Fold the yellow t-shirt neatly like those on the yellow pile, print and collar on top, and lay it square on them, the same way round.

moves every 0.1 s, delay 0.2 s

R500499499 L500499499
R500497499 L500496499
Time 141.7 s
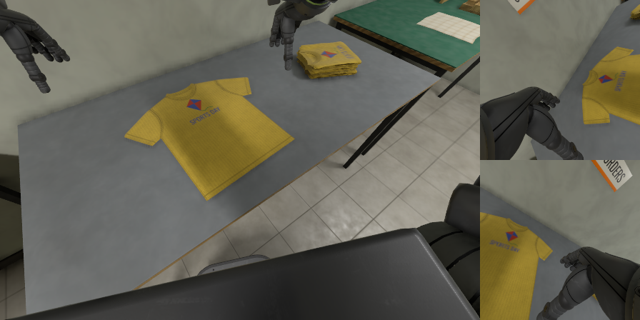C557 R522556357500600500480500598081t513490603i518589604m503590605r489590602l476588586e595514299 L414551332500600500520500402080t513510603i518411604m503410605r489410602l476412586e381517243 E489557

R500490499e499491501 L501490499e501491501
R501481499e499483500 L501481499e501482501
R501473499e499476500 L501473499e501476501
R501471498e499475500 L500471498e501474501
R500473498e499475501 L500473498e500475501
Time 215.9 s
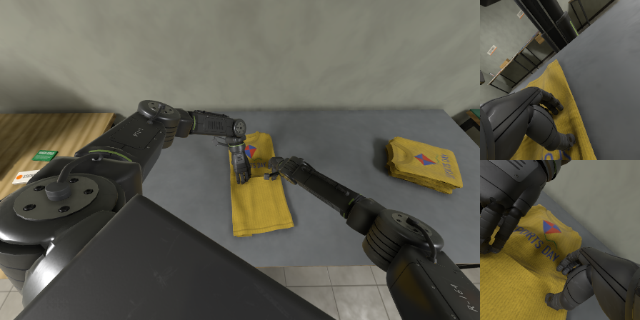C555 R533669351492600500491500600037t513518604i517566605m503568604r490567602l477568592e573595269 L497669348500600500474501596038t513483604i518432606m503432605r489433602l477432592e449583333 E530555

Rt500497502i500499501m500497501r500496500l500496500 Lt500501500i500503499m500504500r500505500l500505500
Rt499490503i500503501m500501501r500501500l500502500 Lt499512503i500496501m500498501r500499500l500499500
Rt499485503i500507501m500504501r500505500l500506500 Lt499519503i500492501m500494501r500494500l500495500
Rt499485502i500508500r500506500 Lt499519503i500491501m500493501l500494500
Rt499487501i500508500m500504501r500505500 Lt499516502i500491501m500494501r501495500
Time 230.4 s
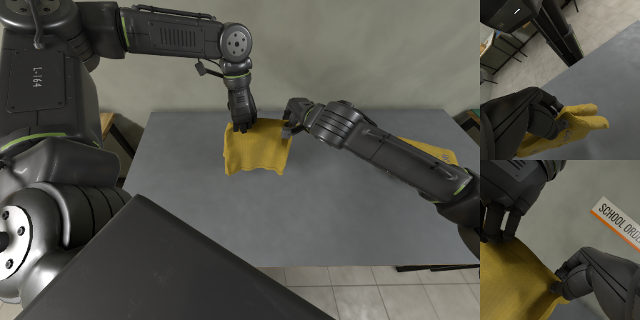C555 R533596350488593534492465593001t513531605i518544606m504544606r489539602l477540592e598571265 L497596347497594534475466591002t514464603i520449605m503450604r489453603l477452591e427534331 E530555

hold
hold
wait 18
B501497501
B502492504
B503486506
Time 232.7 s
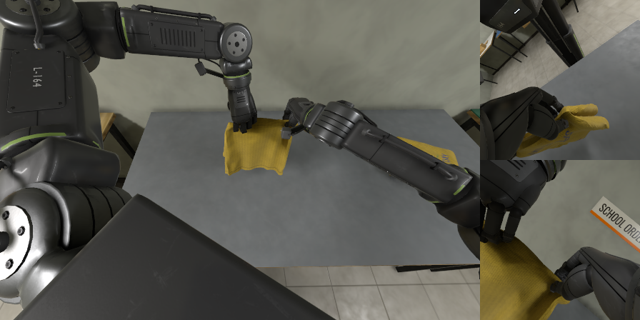C555 R533596350488593534492465593001t513531605i518544606m504544606r489539602l477540592e598571265 L497596347497594534475466591002t514464603i520449605m503450604r489453603l477452591e427534331 E530555

R503499498 B505480509
B507474511
B508469514
B509464516
B511459518
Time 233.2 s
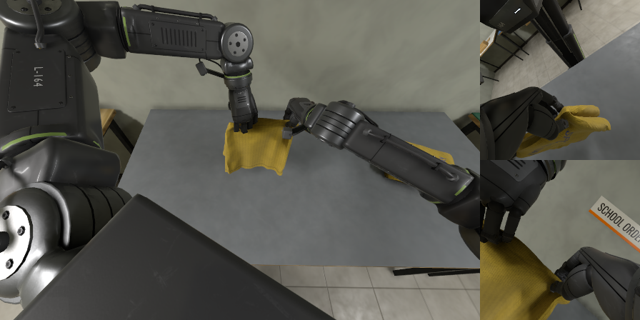C555 R534596350488593534492465593001t513531605i518544606m504544606r489539602l477540592e598571264 L498596347497594534475466591002t514464603i520449605m503450604r489453603l477452591e427533332 E530555

B512454520
B513450523
B514446524
B515443526
B516439527
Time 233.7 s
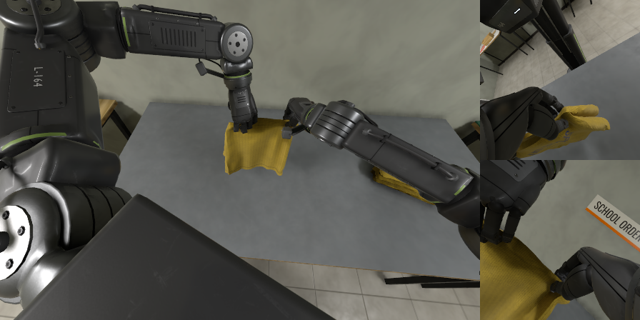C555 R534596350488593534492465593001t513531605i518544606m504544606r489539602l477540592e596571264 L498596347497594534475466591002t514464603i520449605m503450604r489453603l477452591e426533333 E530555

B517436528
B518434529
B519433531
B519431531
B519430531
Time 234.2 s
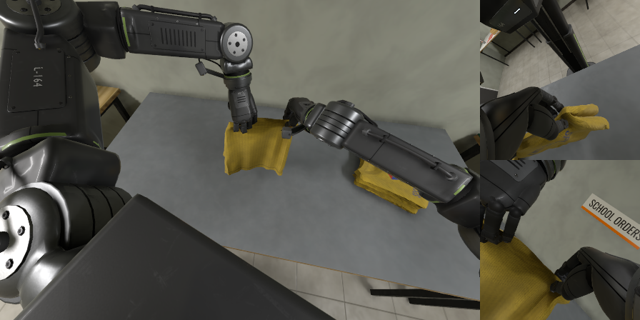C555 R533596350488593534492465593001t513531605i518544606m503544606r489539602l477540592e595571265 L497596348497594534475466591002t513464603i520449605m503450604r489453603l477452591e425534333 E530555

B519430531
B519430532
B519431532
B519432531
B518433530
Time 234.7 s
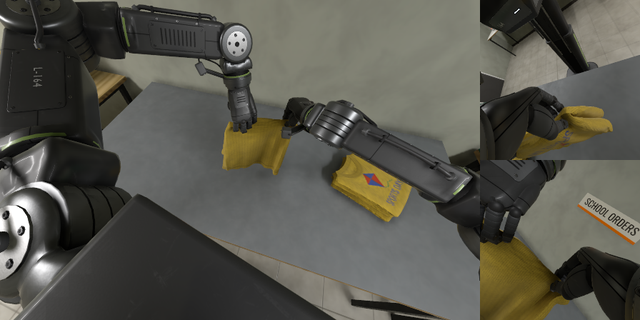C555 R533596350488593534492465593000t513531604i518544606m503544606r489538602l477540592e595571265 L497596348497594534475466591002t513464603i520449605m503450604r489453603l477452591e425534333 E530555

B517434529
B517437528
B516440527
B515444525
B514447523
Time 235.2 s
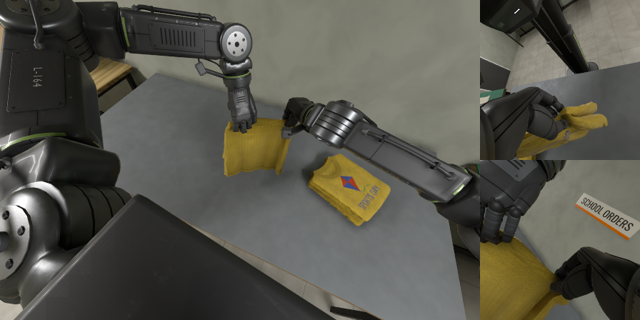C555 R533596350488593534492465593000t514532604i518545606m503544606r489538602l477540592e595571265 L497596348496594534475466591002t513464603i520449605m503450604r489452603l477452591e425534333 E530555

B513451522
B512455520
Lt506467478 B510460518
B509465516
B508471513
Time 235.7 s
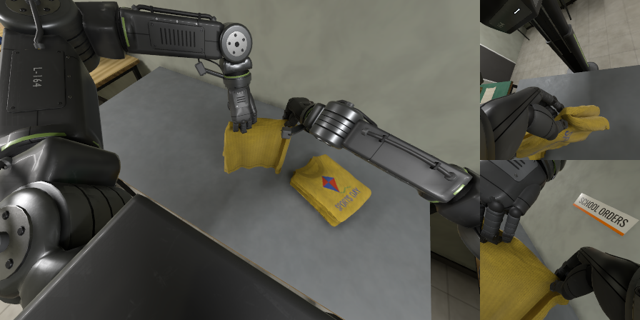C555 R533596350488593534492465593000t514532604i518545606m503544606r489538602l477540592e596571265 L497596347496594534475466591002t513464603i520449605m503450604r489452603l477452591e425534332 E530555

B506476511
B504482508
B503487506
B502493503
hold
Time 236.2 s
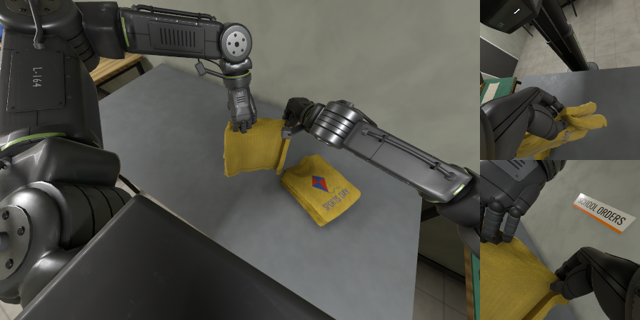C555 R533596350488593534492465593000t514532604i518545606m503544606r489538602l477540592e597571265 L497596347496594534475466591002t512464603i520449605m503450604r489452603l477452591e426534331 E530555

hold
hold
hold
hold
hold
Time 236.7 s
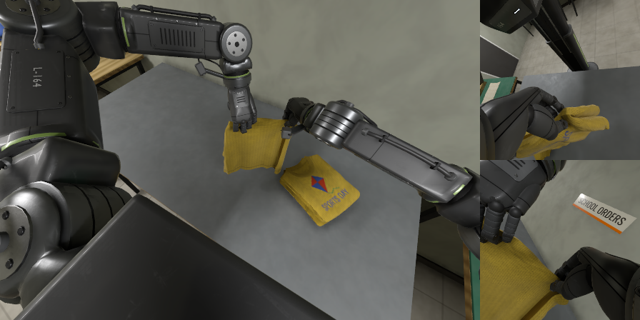C555 R533596350488593534492465593000t514532604i518545606m503544606r489538602l477540592e599571264 L497596347497594534475466591002t512464603i520449605m503450604r489452603l477452591e428534331 E530555

hold
hold
E493500
E470500
E438500
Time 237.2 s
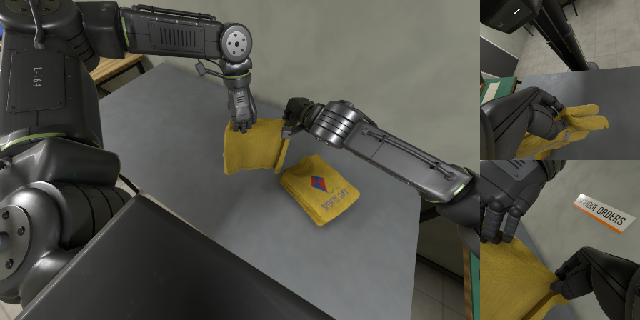C555 R533596350488593534492465593000t514532604i518545606m503544606r489538602l477540592e598571265 L497596347496594534475466591002t512464603i520449605m503450604r489452603l477452591e427534331 E530555

E409500
E396500
E403500
E430500
hold
